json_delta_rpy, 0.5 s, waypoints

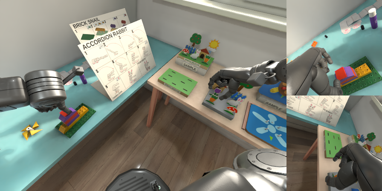R 300 -440 933, 0 1 -100, 100 0 0, 28, tips 15 17 124, 15 76 125, 6 44 74, -10 40 66, -21 39 60. L 484 151 860, 0 0 -100, -77 -64 0, 28, tips 16 -17 107, 16 -76 108, 6 -43 73, -10 -41 64, -22 -40 57. Base. Camera 139 -33 1272, 56 -28 -78, -38 -92 6

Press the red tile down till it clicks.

{"right": {"position": {"x": 0.1, "y": 0.1, "z": -0.1}, "thumb": {"thumb_x": 0.1, "thumb_y": 0.1, "thumb_z": 0.0}, "index": {"index_x": -0.4, "index_y": 0.5, "index_z": 0.0}, "middle": {"middle_x": 0.0, "middle_y": 0.0, "middle_z": 0.1}, "ring": {"ring_x": 0.0, "ring_y": 0.1, "ring_z": -0.4}, "little": {"little_x": 0.2, "little_y": -0.1, "little_z": 0.1}}, "left": {"position": {"x": -0.3, "y": -0.1, "z": 3.4}, "rotation": {"roll": 0.4, "pitch": 0.2, "yaw": -0.1}, "grip": 0.28, "thumb": {"thumb_x": 15.5, "thumb_y": -9.0, "thumb_z": 2.5}, "index": {"index_x": 0.0, "index_y": -10.5, "index_z": 4.0}, "middle": {"middle_x": -0.5, "middle_y": 0.3, "middle_z": 8.5}, "ring": {"ring_x": 0.0, "ring_y": 1.2, "ring_z": 5.5}, "little": {"little_x": 0.9, "little_y": 0.0, "little_z": 2.4}}, "base": {"forward": 0.0, "left": 0.3, "turn_left": 0.0}}
